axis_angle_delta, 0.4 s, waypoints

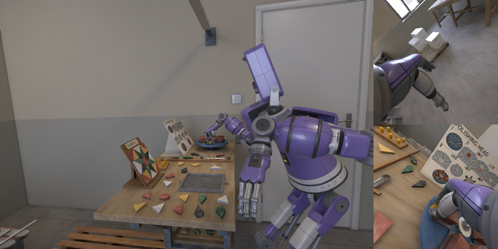R 264 -649 88, 1 -1 -100, 94 -34 1, 3, tips 19 33 124, 16 58 125, 6 45 62, -10 43 56. L 415 424 158, 0 0 -100, -64 -77 0, 96, tips 15 12 123, 21 -106 124, 4 -106 125, -13 -107 122. Base. Camera 662 984 480, -13 -98 -15, -99 14 -5

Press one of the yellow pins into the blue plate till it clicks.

right position: -0.3 0.0 -1.3; rotation: 0.71 0.69 -0.12 0.7; gripper: 0.0; thumb: 0.0 1.6 -0.5; index: 0.3 -1.7 -0.7; middle: 0.0 0.0 0.1; ring: 0.0 0.0 0.0
left position: 0.0 -0.1 0.1; rotation: 0.98 0.21 -0.01 0.1
base: 0.0 0.0 0.0
